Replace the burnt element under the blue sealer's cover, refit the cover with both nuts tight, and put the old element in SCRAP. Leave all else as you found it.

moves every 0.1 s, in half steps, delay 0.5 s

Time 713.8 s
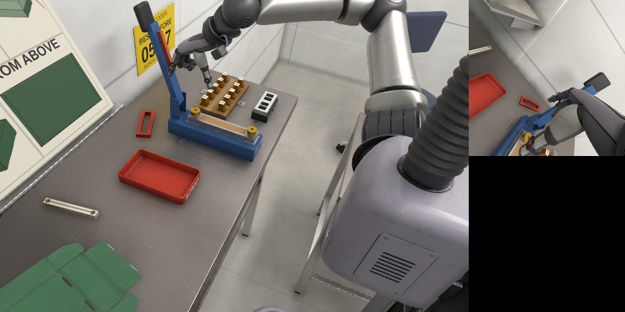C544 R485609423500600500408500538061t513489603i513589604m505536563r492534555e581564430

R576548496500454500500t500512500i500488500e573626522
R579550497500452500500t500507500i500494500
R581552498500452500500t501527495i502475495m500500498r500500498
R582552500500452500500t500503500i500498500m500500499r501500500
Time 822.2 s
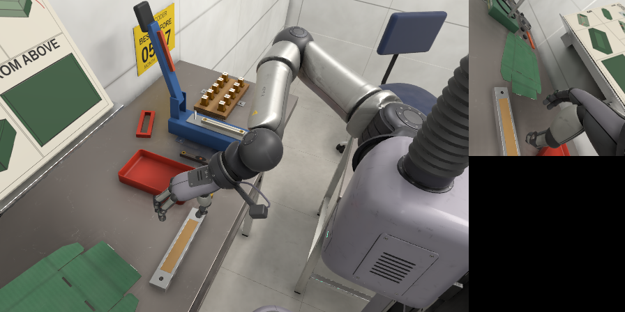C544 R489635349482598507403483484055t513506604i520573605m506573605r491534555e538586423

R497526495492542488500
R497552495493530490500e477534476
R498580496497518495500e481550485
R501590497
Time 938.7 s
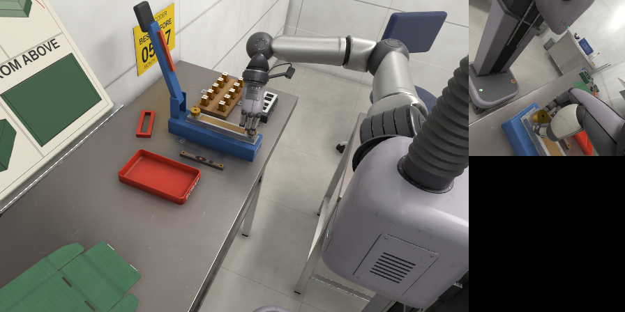C544 R525643423500600500486500401011t513522605i512556606m505536562r492534555e597592435

R502498499500550500500r500500498
R500498500500558500500t505519494i500480492m500500497r500500498
R500500500500560500500t506516495i501483494r500500498
R499500498500560500500t506517495i502481494r500501498
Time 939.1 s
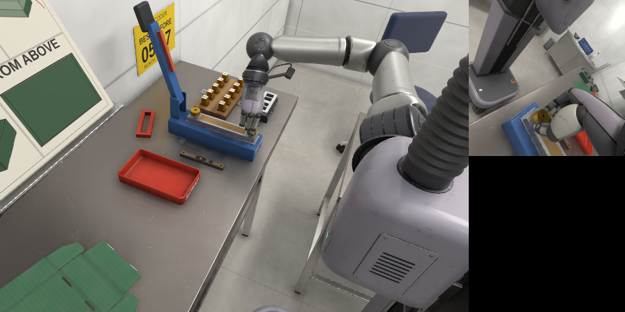C544 R525643423500600500486500401009t513524604i513554605m505537558r492534552e597593435

R500498500500560500500t506521493i503478492m500501499r500501498
R500498500500560500500t505524491i504475489m500501499
R499498498500562500500t505520493i503478491m500501499r500501499
R499500498500562500500t505524491i503475489
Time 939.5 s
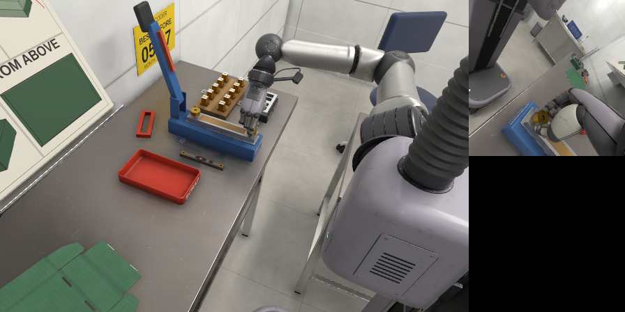C544 R525643423500600500461500408010t510523604i514554606m505537555r492534550e603598434

R499500498500562500500t506527489i505473487
R501498497500558500500t507530487i503470485
R501498497500542500500t508528488i503472486
Rt506524491i504477490
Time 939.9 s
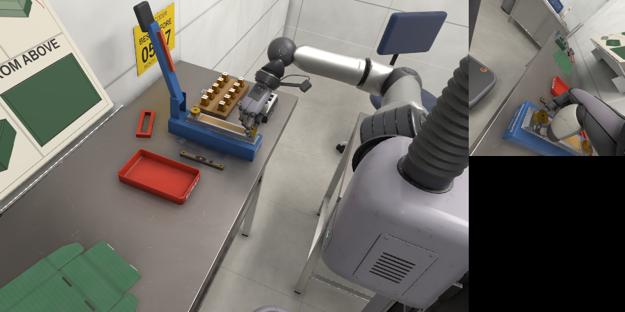C544 R525643423500600500431500428010t512523604i513554606m505538553r492535547e611608429

Rt506527489i505474488
Rt506530487i506471486
Rt505527489i505473488
Rt505525490i505475489
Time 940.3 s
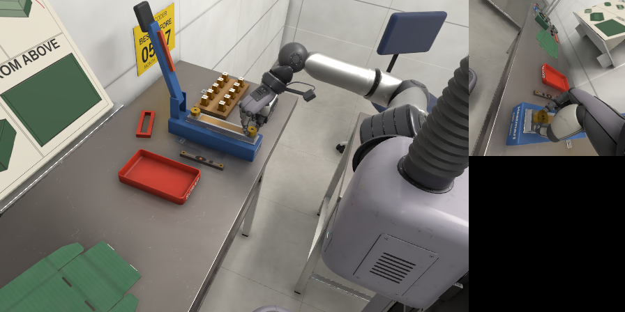C544 R525643423500600500412500452010t512523604i513554605m505538553r492536547e616612425

Rt503516495i503484494r500500499
Rt501506499i501494499r500500499
Rt500499500i500501500r500500501
Rt500498500i500501500r500500501
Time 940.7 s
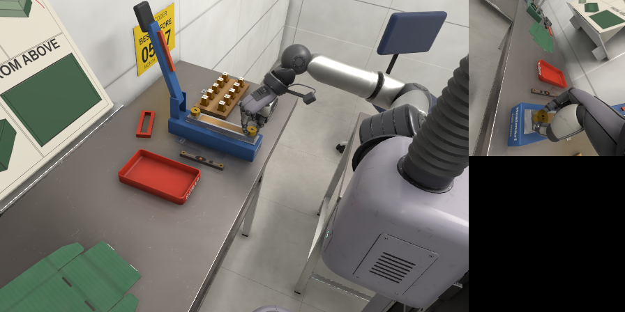C544 R525643424500600500410499456010t513523604i513554605m505538553r492536547e616613425

Rt500497500i500502500
Rt500496500i500503500
Rt500494500i500507500m500499504r500499503
Rt500496500i500505500m500500505r500499504
Rm500500505r500499505
Rm500500505r500499504
Rm500499504r500499504
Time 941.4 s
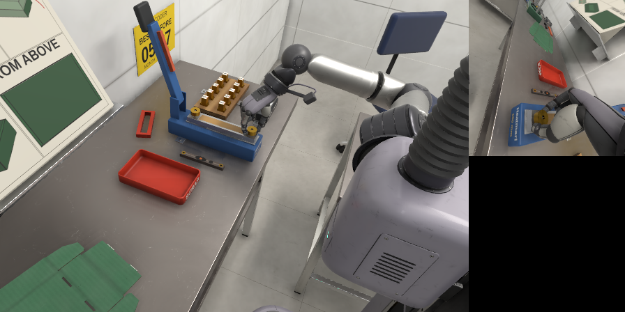C544 R525643423500600500410500456015t513520605i512558606m505538553r492536547e616613425

Rm500499503
Rm500500502
hold
R499498498502494499500
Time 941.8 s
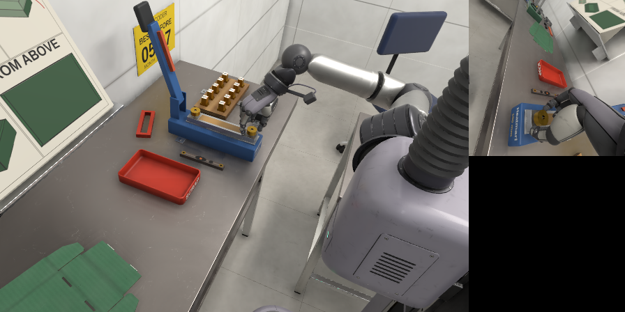C544 R525643423500600500410499456021t513516605i512563606m505537559r492535553e616613425

R499500498502456499500e477486518
R499500498502412499500
R498500501500376500500
R498498501500360500500
R498496501498354501500
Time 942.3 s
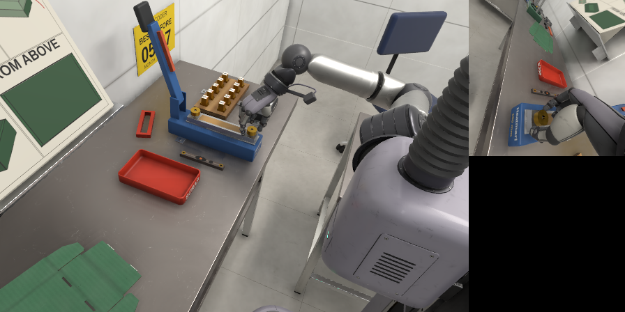C544 R525643423500600500411500455021t513516605i513563606m505537562r492534555e616613425

R499496498498360501500
R499496498498396501500
hold
R499498498498474501500
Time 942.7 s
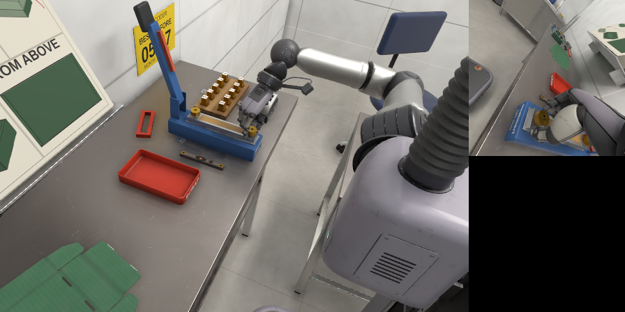C544 R525643423501600501446501416021t513516605i513563606m505537562r492534555e607604431

hold
hold
hold
Rt500505500i500493500
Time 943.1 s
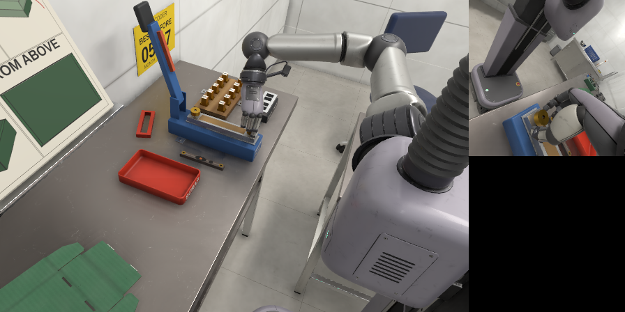C544 R525643423500600500502500400021t513516605i513563606m505537562r492534555e594590436

hold
Rt500505500i500492499
Rt500505500i501492499
Rt500504500i500497500
Rt500500499
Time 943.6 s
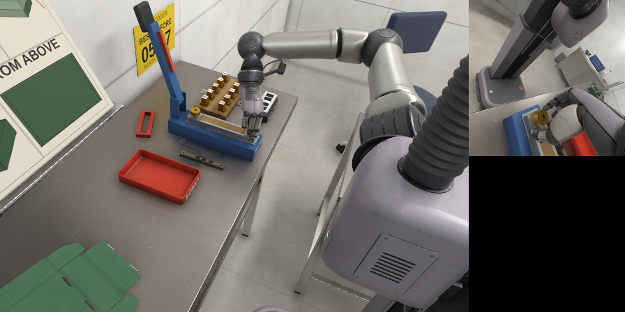C544 R525643424500600499508499400021t513516605i513563606m505537562r492534555e591587436

Rt501512497i502486496m500500499r500500499
Rt502524491i504474489m500500497r500500497
Rt504532486i507467482
Ri505468483m500500497
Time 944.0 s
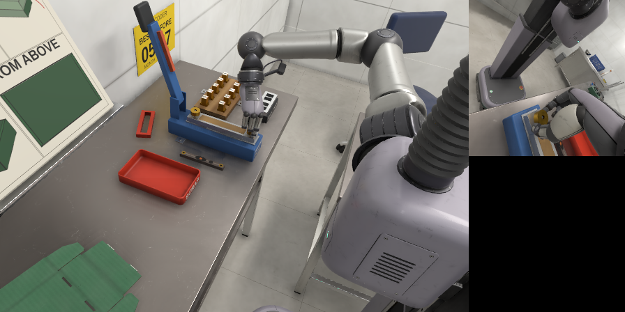C544 R525643423500600500508500400012t513521605i513556606m506537562r492534555e591587436

R502498499502502499500i503468483m500500497r500500498
R499498498503518501500r500500498
R497498499500536500500t506531486m500500497r500500498
R497498499500552500500
R500498500500558500500m500500498r500500498
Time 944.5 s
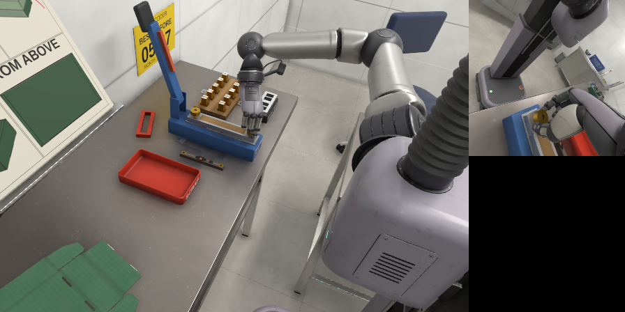C544 R525643423500600499508499400009t511524604i515554605m506537559r492534553e591587436

R500498500500560500500m500500498
R500498500500560500500
R500498500500562500500m500501498r500501498
R499500498500562500500
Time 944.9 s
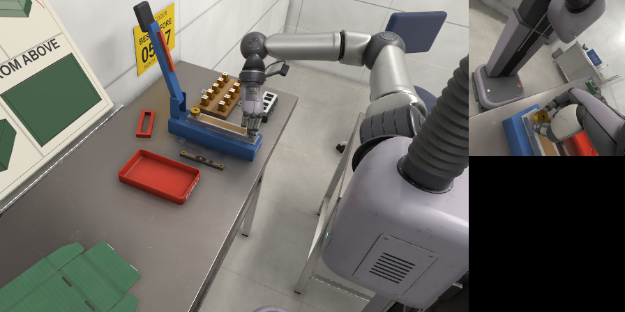C544 R525643423500600500498500400009t512524604i513554605m506537556r492534550e593589436

R499498498500562500500
R499498498500560500500
R498498501500560500500t507531486r500501500
R498498501501558502500
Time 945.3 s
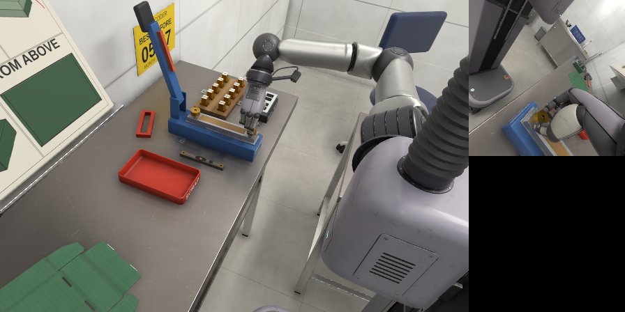C544 R525643423500600500463500407009t512524604i513554605m506537554r492534548e603599433

R498498501501544502500
hold
Rt510531486
hold
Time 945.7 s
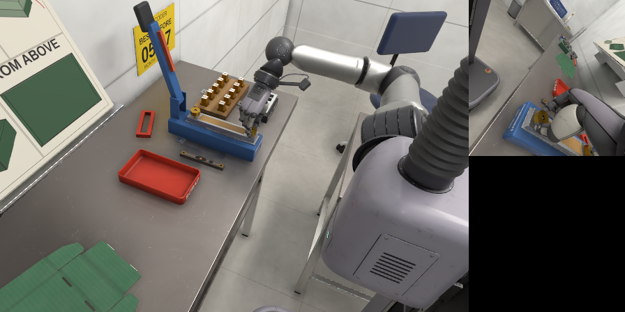C544 R525643423500600500436500423009t510524604i514554605m506538553r492535547e610608430

hold
Rt511531486
Rt509524491i503475489
Rt503509498i501491497
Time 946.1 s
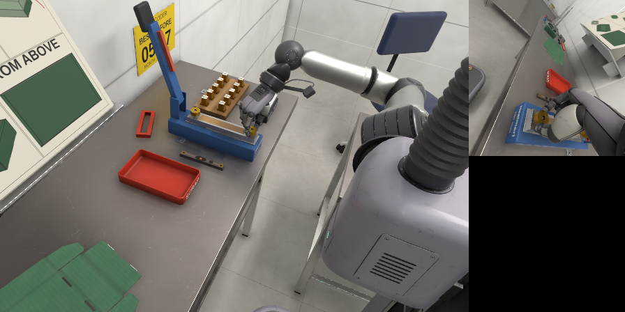C544 R525643423500600500423500437009t509524604i514554605m506538553r492536547e613611427

Rt499499500i500501500
Rt500498500i500502500
Rt500497500i500502500
Rt500496500i500503500
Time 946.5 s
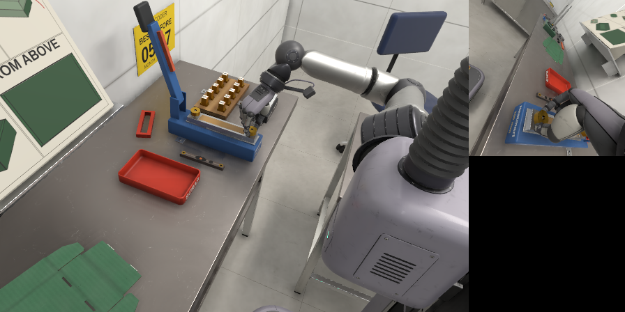C544 R525643423500600500422500437009t510524604i514554606m506538553r492536547e613612427

Rt501493500i499507500m500499504r500499504
Rt502495500i498506499m500500505r500498505
Rt503497500i499503499m500500505r500498505
Rm500500505r500499504
Rt501500500i499499500m500499504r500500503
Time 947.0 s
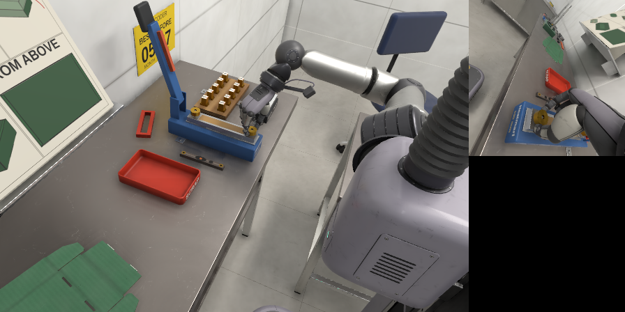C544 R525642424499600500422500437014t509521604i515558606m506538553r492536547e613611427

Rm500499504
hold
Rr500500501
R499500498500494500500
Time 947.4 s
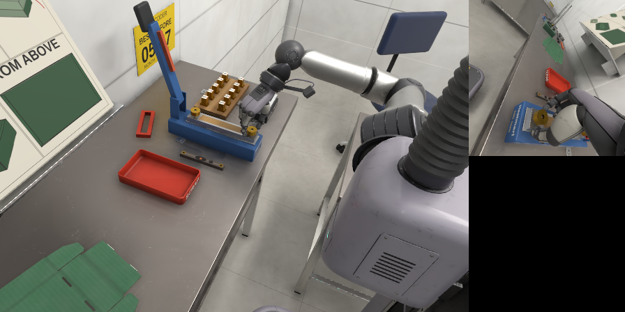C544 R525642424499600500422500437022t511516604i513563605m506537557r492534552e613611427

R499500498500462500500
R499500498499424498500
R499500498502392499500
R497498499500382500500
R499496498500410500500
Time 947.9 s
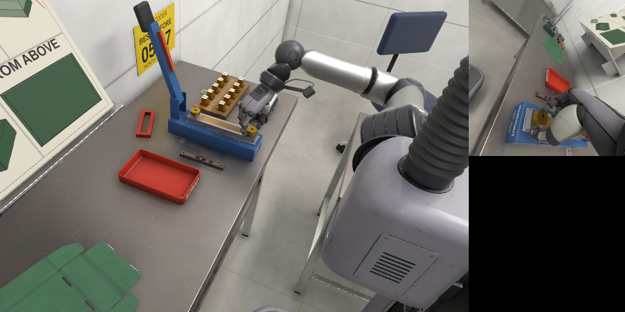C544 R525642424499600500422500437021t512516604i512563605m506536562r492534555e613611427

R499496498
hold
hold
R500498500500498500500
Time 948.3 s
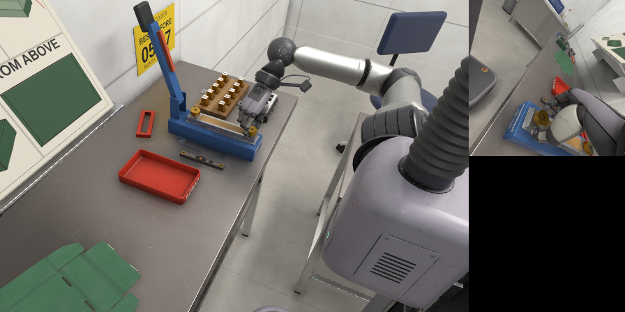C544 R525643423500600500444500417021t512516604i512563605m506536562r492534555e607605431

hold
hold
R499500498t500504500i500496500
Ri500495500
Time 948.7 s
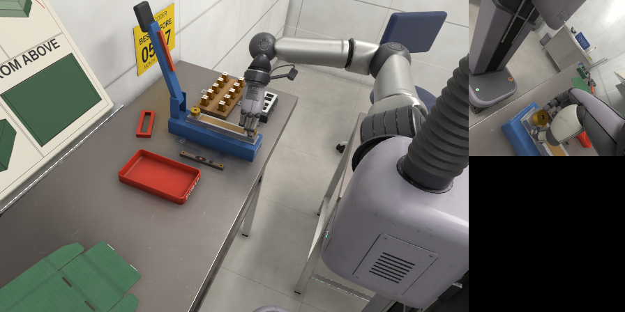C544 R525643423500600500480500402021t512516604i512563605m506536562r492534555e599594435

Rt500504500
Rt500504500i500495500
Ri500495500
Rt500503500i501500500
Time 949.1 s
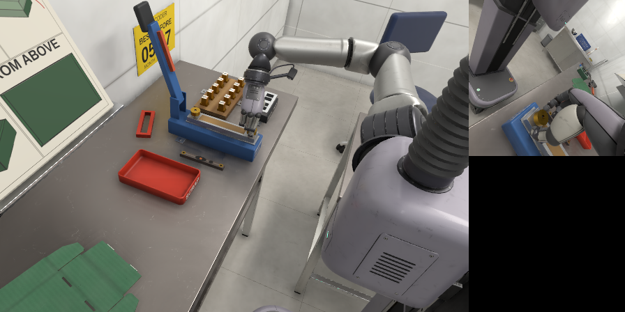C544 R525642424500600500481500402021t512516604i512563605m506536562r492534555e599594435

Rt500499500i500498500
Rt501512497i502486496m500500499r500500499
Rt503524492i504474490m500500497r500500497
Rt504531486i506468484
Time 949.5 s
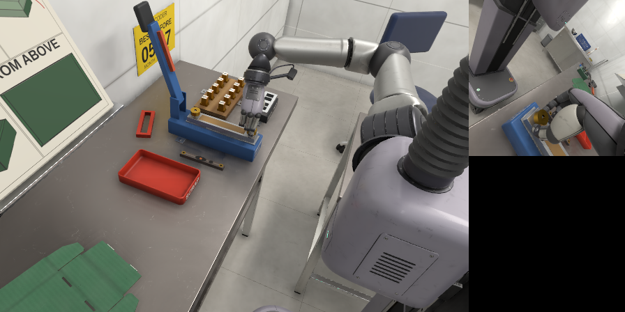C544 R525643424500600500481500402014t512520604i512558605m506536562r492534555e599594435

Rt503530487m500500497
Rt502530487i503469484m500500497r500500498
R497498499501502502500r500500498
R496498500501518502500m500500497r500500498
R496498500501536502500
R496498500500550500500t504530487i504470485m500500497r500500498
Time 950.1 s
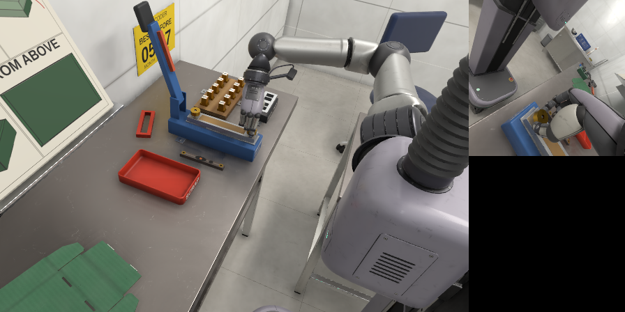C544 R525643423500600500481500402010t514523604i515555605m506536560r492534553e598594435

R496498500500556500500
R494498501500560500500
R494498501501562502500t507530486m500501499r500501498
R492498502501562502500
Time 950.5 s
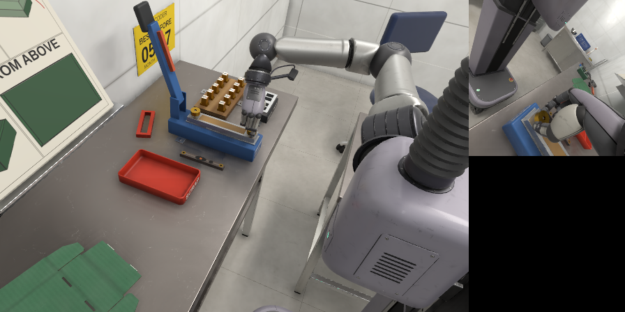C544 R525643423500600500479500402009t513524604i514554605m506536557r492534551e599595435

R493498504501562502500
R493498504500562500500t511530486m500501499r500501499
R491498504500564500500
R492498506501564502500
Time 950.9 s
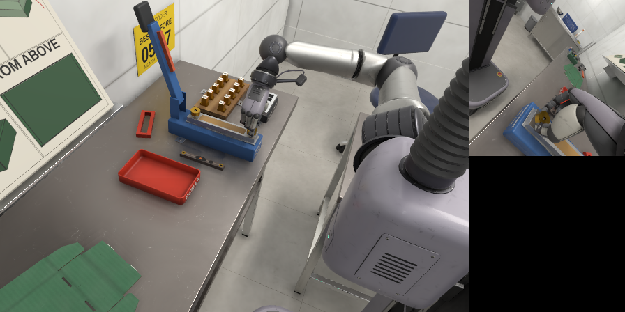C544 R526643423500600500451500413008t509524604i515553605m506536554r492534549e607605431

R492498506501560502500t513530486r500501500
R492498506501546502500
Rt515531486
hold
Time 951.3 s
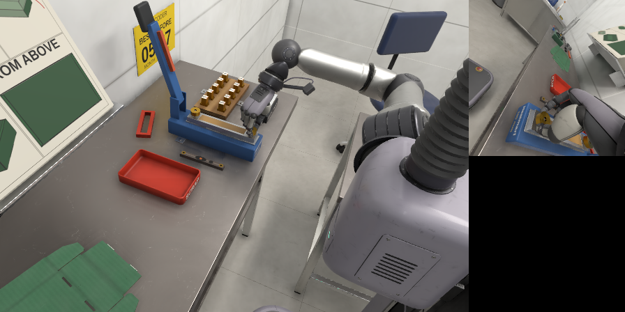C544 R526643423500600500429500430008t507525603i516553605m506538553r492535547e612610428

hold
R497498504
hold
Rt510525490i502477489
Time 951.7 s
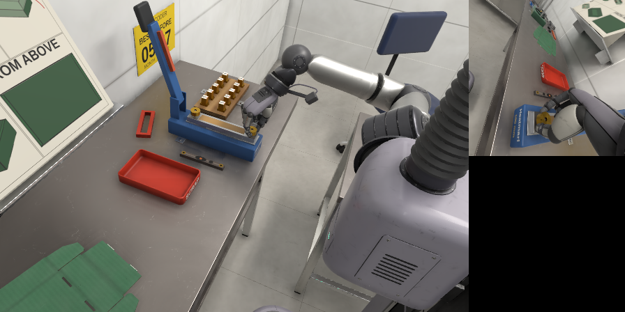C544 R526643422500600499410500456008t507524603i516552605m506538553r492536547e616615424

Rt504509498i500492498
Rt500499500i500501500
Rt500498500i500502500
Rt500497500i500502500
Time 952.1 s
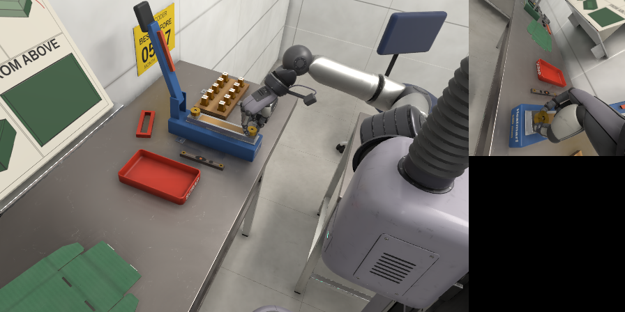C544 R525643423500600500409500459010t510523604i515553605m506538553r492536547e616615424

Rt500496500i500503500
Rt501493500i499507500m500499504r500499504
Rt502495500i498508500m500498506
Ri498503500m500498506r500499504
Rt502500500m500500505r500499504
Rm500500504r500499504
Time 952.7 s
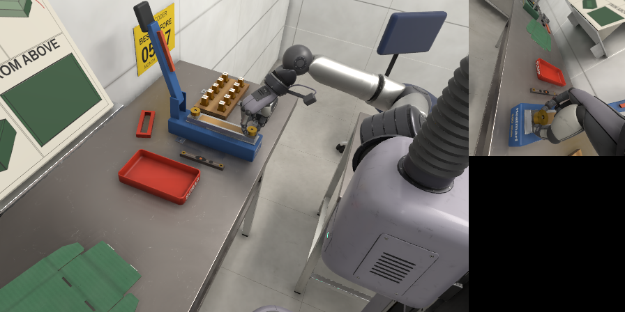C544 R525642423500600500409500459014t510521604i515557605m506538553r492536547e617615424

hold
Rr500499502
hold
R499500498502492499500
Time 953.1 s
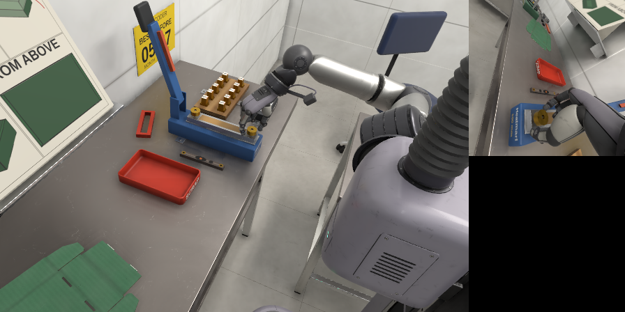C544 R525642424500600500409500460021t512515604i513563605m506536559r492535552e617615424

R499500498502458499500
R499500498502416499500
R497500499500382500500
R497498499498366501500
R497496499498360501500
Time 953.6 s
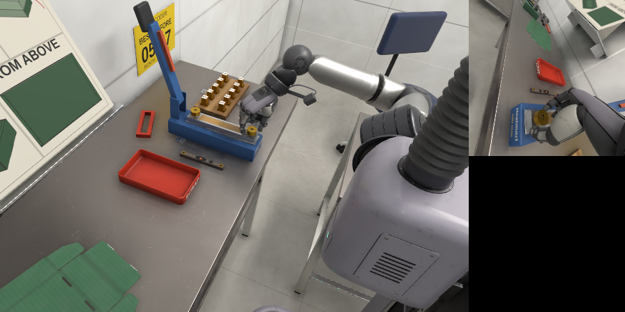C544 R525642423500600500409500459021t513516604i513562605m506536562r492533555e617615424

R499496498498364501500
R497496499498400501500
R497498499498442501500
hold
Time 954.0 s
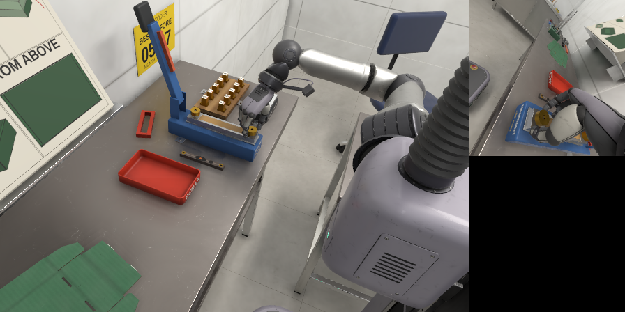C544 R525643423501600501433501425021t513516604i513562605m506536562r492533555e612609428

hold
hold
hold
Rt500503500i500496500
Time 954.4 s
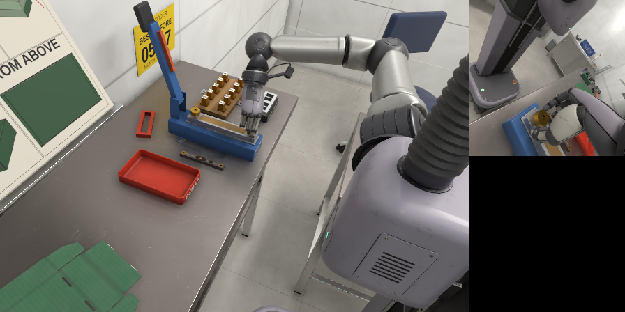C544 R525643423500600500493500400021t513516604i513562605m506536562r492533555e597592435

Rt500504500i500495500
Rt500504500i500495500
Rt500504500i500495500
Rt500503500i500495500
Rt500503500i500499500
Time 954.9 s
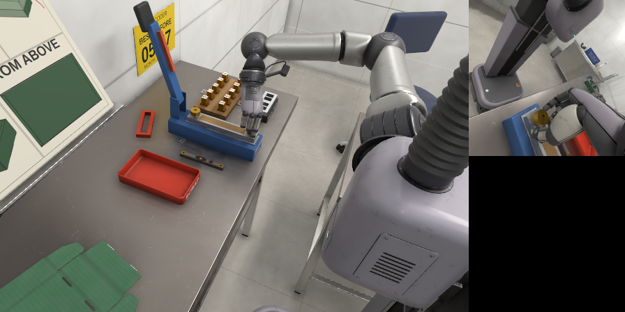C544 R525643424500600500499500400021t513516604i513562605m506536562r492533555e594589436

Rt500503500
Rt500501500
Rt501510498i502485496m500500499r500500499
Rt502522492i504473489m500500498r500500498
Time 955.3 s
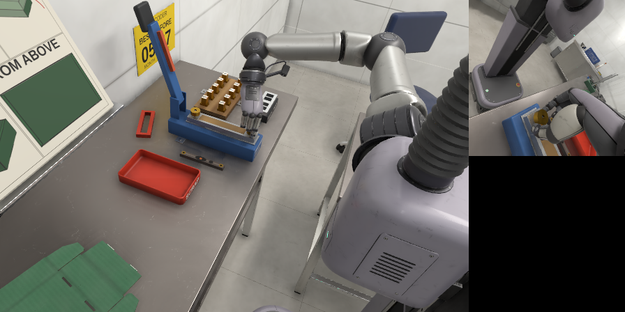C544 R525643423500600500499500400013t513521604i513556606m506536562r492533555e594589436

Rt503531486i506466483m500500497r500500497
hold
R502498499500502500500m500500497r500500498
R502498499500516500500r500500498
R499498498502534499500m500500497r500500498
R499498498502550499500
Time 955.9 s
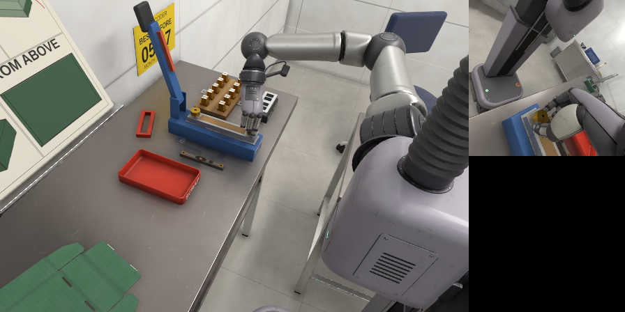C544 R525643423500600500499500400009t513524604i514554605m506536560r492533553e594589436

R499498498501558502500t505530486m500500497r500500498
R499498498501560502500
R497498499500560500500
R497498499500562500500t510530486m500501499r500501498
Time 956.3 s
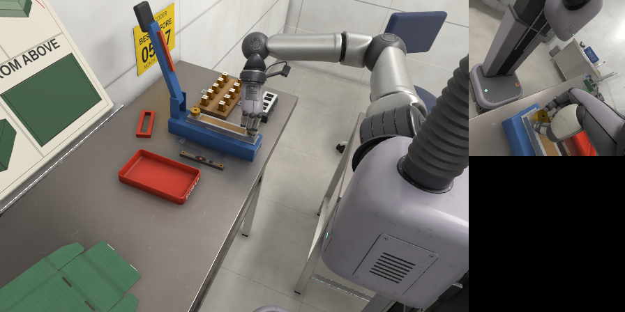C544 R525643423500600499495499400008t512524604i513554605m506536557r492533551e594590436

R498498501500562500500
R496498502501562502500
R496498502501562502500t515531486m500501499r500501499
R495498503500562500500t518531486i504470484
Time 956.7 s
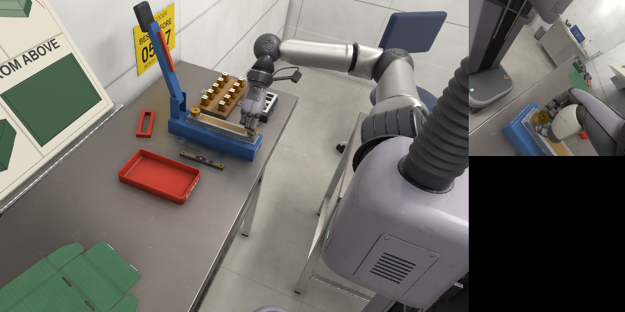C544 R525643423500600500467500406008t507524604i514554605m506536554r492533549e601597434

R495498504500560500500
R496498506502546499500t522531485r500501500e519534480
hold
R496498506503514501500t524531485
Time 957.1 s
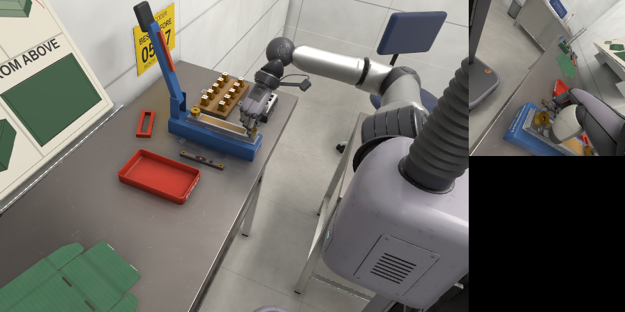C544 R525643423500600500436500423007t502525603i515552605m506537553r492535547e610608430

hold
Rt525532484i504471484
hold
Rt519525491i502475488
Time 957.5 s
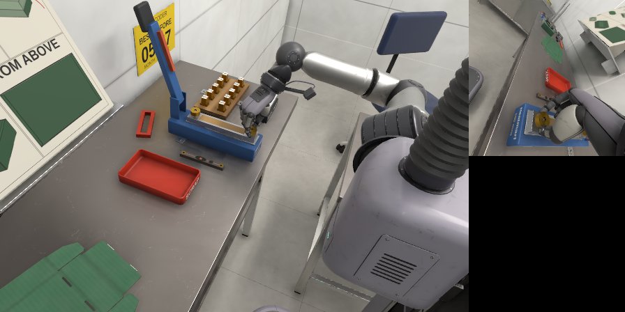C544 R525643423500600499419500441006t501525602i516551605m506538553r492536547e613612427

Rt507509499i500492498
Rt500499500i500501500
Rt500498500i500502500
Rt500497500i500502500
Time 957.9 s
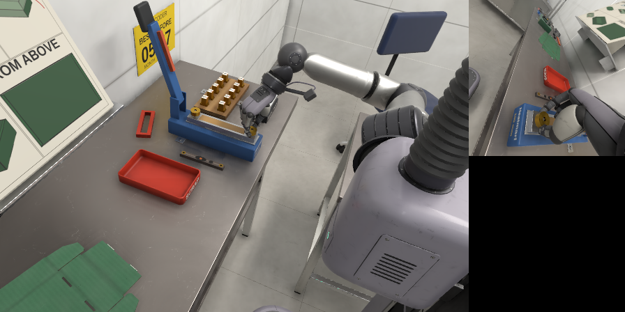C544 R525643423500600499418500443007t501525602i516551605m506538553r492536547e614614426

R498498501t500495499i500501499
Rt505491501i499507499m500499504r500499504
Rt508493502i498508499m500498506r500498505
Rt509496502i497506500m499499507r500498506
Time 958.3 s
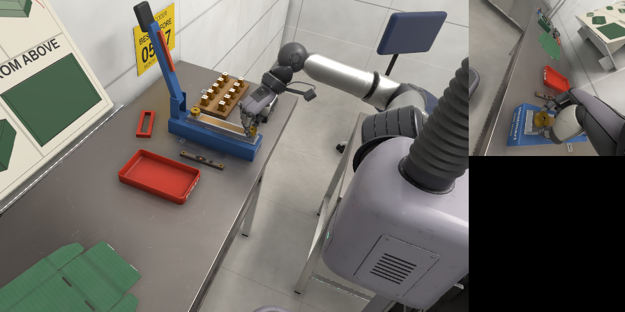C544 R525643423500600500417500444010t501524603i516556606m506538553r492536547e614614426

Rt507499501i498501500m499500505r500499504
Rm500500504r500500503
Rr500500502
hold
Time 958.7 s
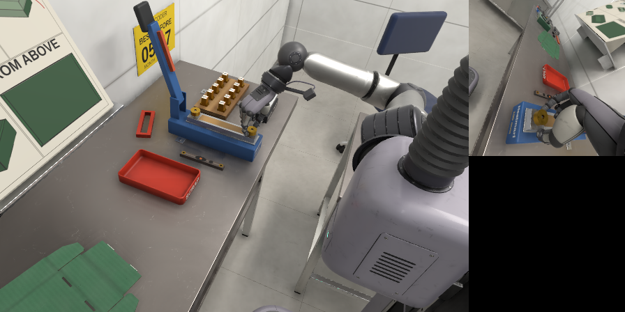C544 R525642424500600500417500444018t503518603i516560605m506537555r492535549e614614426

hold
Rt501501500
hold
R499500498500494500500
R499500498500468500500
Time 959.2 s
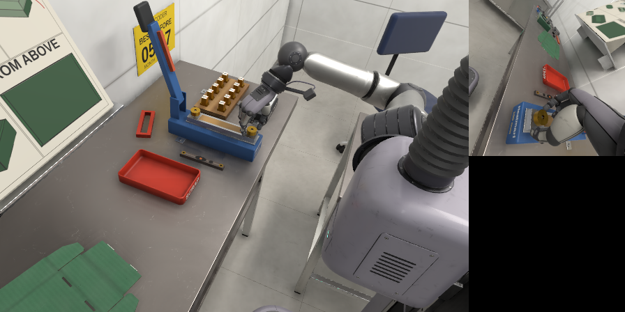C544 R525642424500600500417500444021t512515604i513563605m506536562r492534555e614614426

R499500498500436500500
R499498498500410500500
R499498498500396500500
R500498500500392500500
R500498500500396500500
R497498499500424500500
R497498499
